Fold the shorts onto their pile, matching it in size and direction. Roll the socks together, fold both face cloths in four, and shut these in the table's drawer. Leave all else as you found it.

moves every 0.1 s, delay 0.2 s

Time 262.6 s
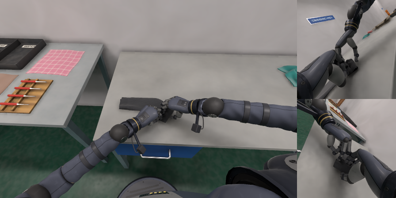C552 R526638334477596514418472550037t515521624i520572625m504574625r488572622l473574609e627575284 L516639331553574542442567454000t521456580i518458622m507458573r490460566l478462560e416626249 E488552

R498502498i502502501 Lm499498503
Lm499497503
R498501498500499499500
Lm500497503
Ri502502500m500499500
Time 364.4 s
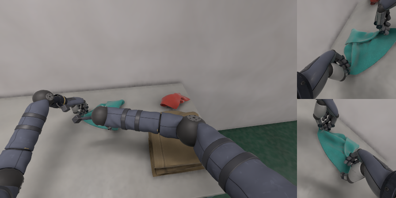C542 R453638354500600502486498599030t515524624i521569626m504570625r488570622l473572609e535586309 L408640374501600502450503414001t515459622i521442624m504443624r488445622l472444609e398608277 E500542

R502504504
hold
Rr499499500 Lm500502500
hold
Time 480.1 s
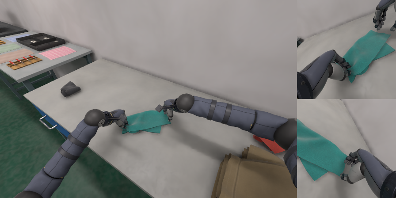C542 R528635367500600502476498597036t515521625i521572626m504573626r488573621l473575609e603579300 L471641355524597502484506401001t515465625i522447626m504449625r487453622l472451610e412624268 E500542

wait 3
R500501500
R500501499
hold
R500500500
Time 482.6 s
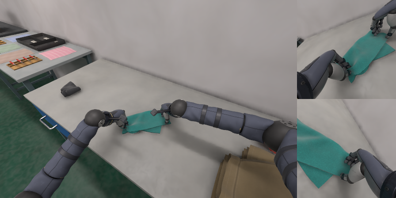C542 R525643368500600503483497598036t515521625i521571626m504573626r488573621l473575609e599583301 L471642355524597502484506401001t515465625i522447626m504449625r487453622l472451610e412624268 E500542

hold
R500502500
R500503500
R500503500
R500504500i500502500
hold
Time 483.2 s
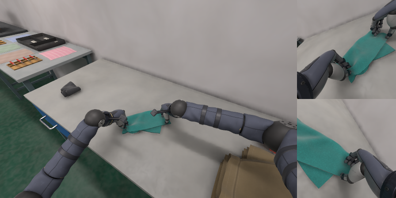C542 R525644368500600503483497598036t515521625i521572626m504572626r488573621l473575609e599584301 L471642355524597502484506401001t515465625i522447626m504449625r487453622l472451610e412624268 E500542

hold
Ri500502500
Rm501500500
Rt500500499
hold
R500504500m500500499
hold
Rt500503501i500498501m500496500r500496500l500496500
Ri500497501r500495500
Rt500504500i500496500r500495500l500495500
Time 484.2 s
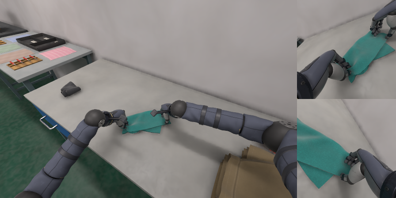C542 R525644368500600503483497598036t515521624i521572625m504572625r488573621l472575609e598584302 L471642355524597502484506401001t515465625i522447626m504449625r487453622l472451610e412624268 E500542

R500504500t500505500i500494500m500495500r500495500l500495500
Rt500505500i500494500m500495500r500495500l500495500
R500504500t500504500i500495500m500495500r500495500l500495500
Rt500505500i500494500m500495500r500495500l500495500
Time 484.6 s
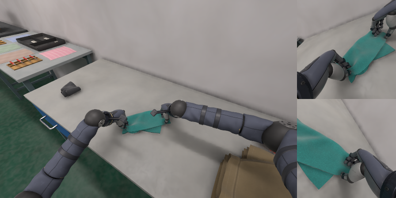C542 R525644369500600504483496598027t515526624i521568626m504567625r488566621l472568609e598584302 L471642355524597502484506401001t515465625i522447626m504449625r487453622l472451610e412624268 E500542

R501504500t500505500i500494500m500495500r500495500l500495500
R501504500t500505500i500494500m500495500r500495500l500494500
Rt500505500i500493500m500495500r500495500l500494500
Rt500506500i500493500m500495500r500495500l500494500
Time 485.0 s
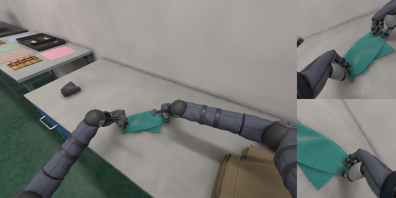C542 R525644369499600504482496598015t515531625i521562626m504561625r488559622l472562609e598584302 L471642355524597502484506401001t515465625i522447626m504449625r487453622l472451610e412624268 E500542

Rt500506500i500492499m500495500r500495500l500494500
Rt500506500i500491499m500495500r500495500l501494500
R500504499t499507499i500497499m500494500r500495500l501494500
Rt499504499m500494499r500495500
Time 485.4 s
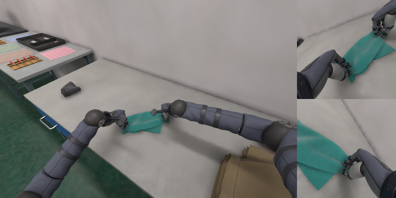C542 R525644369499600504483496598006t516535625i521556626m504555626r488553622l472554610e598584302 L471642355524597502484506401001t515465625i522447626m504449625r487453622l472451610e412624268 E500542

Rm500493499r500496500
Rt500509497i500494498m500497498
Rt500514496i500492498m500497498
Rt501517495i499491497m500497497
Rt501518495i499491497
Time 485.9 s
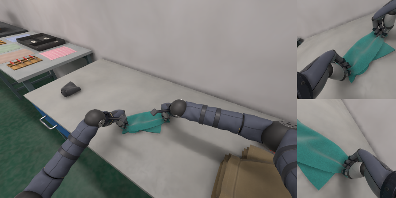C542 R525644369500600503483496598004t515534626i521555626m504552627r488547622l473549609e598584302 L471642355524597502484506401001t515465625i522447626m504449625r487453622l472451610e412624268 E500542

R501502499t501518494i499490496m500495497
R501499499t501518494
R501495499499500500500
R500491499499500500500
R499488498499501500500
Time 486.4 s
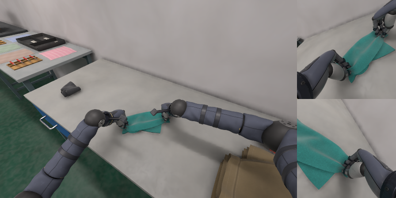C542 R525643369500600503482497598002t515536625i521554626m503554626r488547622l473549609e598584302 L471642355524597502484506401001t515465625i522447626m504449625r487453622l472451610e412624268 E500542

R497488497500502500500
R496490495500503500500
R496491494500503500500
R496493495
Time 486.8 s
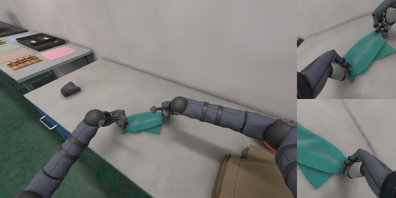C542 R524639368500600502484498599002t515537625i521554626m503553626r488547622l473549609e599582302 L471642355524597502484506401001t515465625i522447626m504449625r487453622l472451610e412624268 E500542

R497496496
hold
R500500499499501500500
R500500500
